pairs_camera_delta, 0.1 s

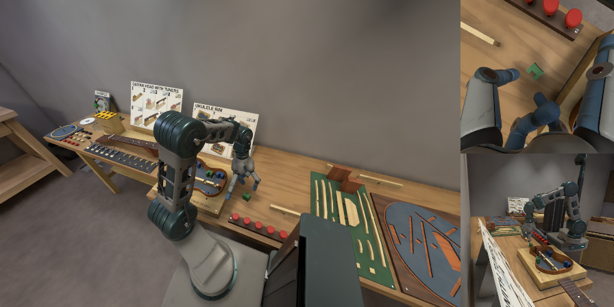R 67 143 750, 9 83 54, -80 -27 54, 42, tips 0 -58 157, 128 0 134, 0 3 152, 24 0 99. Base. Head -69 43. Camera 695, 0 -73 -68

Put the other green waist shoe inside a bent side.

position x=+0 y=+5 z=+0 rotation rx=+0.1 ry=+0.0 rz=-0.1 grip=-2 thumb thumb_x=+0 thumb_y=+0 thumb_z=+0 index index_x=+0 index_y=+0 index_z=+0 middle middle_x=+0 middle_y=-1 middle_z=-1 ring ring_x=+0 ring_y=+0 ring_z=+1 | base forward=+0 left=+0 turn_left=+0.0 | head pan=+0.1 tilt=+0.0
